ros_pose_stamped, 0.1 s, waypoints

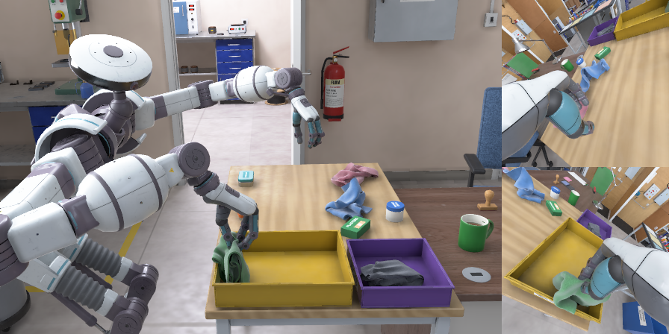R 549 -412 129, -5 0 -100, 100 -2 -5, 0, tips 16 42 153, 31 59 154, 6 63 155. L 781 279 156, 0 0 -100, -64 76 0, 41, tips 21 -27 153, 30 -88 155, 6 -88 154. Base. Camera 621 -1490 757, -3 93 -37, 100 2 -3
right_pose: {position: {x: 0.5493, y: -0.4118, z: 0.1290}, orientation: {x: -0.713, y: -0.701, z: 0.018, w: 0.016}}
right_gripper: {position: 0.0000}
right_thumb: {thumb_x: 0.0157, thumb_y: 0.0423, thumb_z: 0.1527}
right_index: {index_x: 0.0309, index_y: 0.0590, index_z: 0.1537}
right_middle: {middle_x: 0.0060, middle_y: 0.0633, middle_z: 0.1550}
left_pose: {position: {x: 0.7814, y: 0.2785, z: 0.1555}, orientation: {x: -0.343, y: 0.939, z: 0.001, w: 0.001}}
left_gripper: {position: 0.0406}
left_thumb: {thumb_x: 0.0214, thumb_y: -0.0274, thumb_z: 0.1533}
left_index: {index_x: 0.0299, index_y: -0.0884, index_z: 0.1548}
left_middle: {middle_x: 0.0059, middle_y: -0.0884, middle_z: 0.1544}
base: {forward: 0.0000, left: 0.0000, turn_left: 0.000}

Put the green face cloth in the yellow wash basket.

right_pose: {position: {x: 0.5500, y: -0.4111, z: 0.1205}, orientation: {x: -0.713, y: -0.701, z: 0.020, w: 0.020}}
right_thumb: {thumb_x: 0.0249, thumb_y: 0.0711, thumb_z: 0.1423}
right_index: {index_x: 0.0280, index_y: 0.0421, index_z: 0.1463}
right_middle: {middle_x: 0.0065, middle_y: 0.0526, middle_z: 0.1495}
left_pose: {position: {x: 0.7811, y: 0.2785, z: 0.1558}, orientation: {x: -0.338, y: 0.941, z: 0.001, w: 0.001}}
left_gripper: {position: 0.0408}
left_thumb: {thumb_x: 0.0213, thumb_y: -0.0273, thumb_z: 0.1531}
left_index: {index_x: 0.0298, index_y: -0.0892, index_z: 0.1546}
left_middle: {middle_x: 0.0060, middle_y: -0.0881, middle_z: 0.1547}
base: {forward: 0.0001, left: 0.0001, turn_left: 0.001}
